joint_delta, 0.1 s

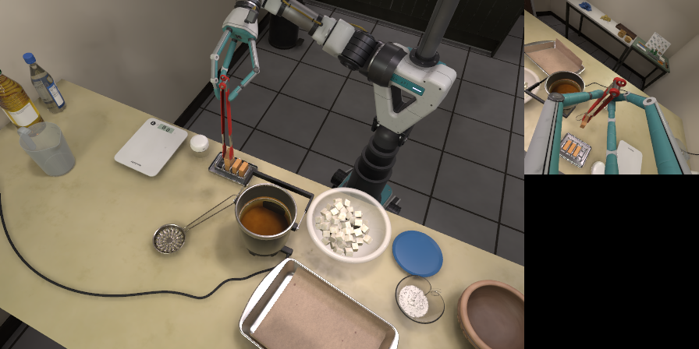R joints 147 68 -103 95 -76 67 -80, 627 -275 416, 78 30 -56, 36 -93 0, 8, tips 0 -23 198, 4 1 198, -3 2 200. Torso joints 280. Base. Camera 1086 210 1040, -46 -35 -82, -64 77 3

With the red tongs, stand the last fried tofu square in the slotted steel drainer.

R531580478573445526548528t500525492i468482482m535481479 B500500500
